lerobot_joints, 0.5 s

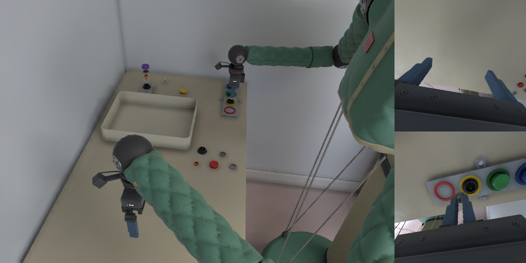R joints -16 43 2 116 42 -94 16, 490 -499 881, 0 1 -100, 0 -100 -1, 10. L joints 47 57 -54 108 68 -94 43, 716 368 1076, 0 0 -100, 0 -100 0, 110. Torso joints 916. Base. Camera 543 867 1803, 6 -75 -65, -99 -12 4
{"right_j1.pos": -16.1, "right_j2.pos": 43.2, "right_j3.pos": 2.3, "right_j4.pos": 116.1, "right_j5.pos": 42.4, "right_j6.pos": -94.4, "right_j7.pos": 16.0, "right_grip.pos": 9, "left_j1.pos": 46.9, "left_j2.pos": 57.0, "left_j3.pos": -54.1, "left_j4.pos": 107.6, "left_j5.pos": 68.4, "left_j6.pos": -94.2, "left_j7.pos": 42.5, "left_grip.pos": 100, "t1.pos": 915.8, "forward.pos": 0.0, "left.pos": 0.0, "turn_left.pos": 0.0}

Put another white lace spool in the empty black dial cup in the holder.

{"right_j1.pos": -16.6, "right_j2.pos": 43.4, "right_j3.pos": 3.5, "right_j4.pos": 112.8, "right_j5.pos": 42.5, "right_j6.pos": -92.2, "right_j7.pos": 13.0, "right_grip.pos": 0, "left_j1.pos": 46.9, "left_j2.pos": 57.0, "left_j3.pos": -54.1, "left_j4.pos": 107.6, "left_j5.pos": 68.4, "left_j6.pos": -94.2, "left_j7.pos": 42.5, "left_grip.pos": 100, "t1.pos": 915.9, "forward.pos": 0.0, "left.pos": 0.0, "turn_left.pos": 0.0}
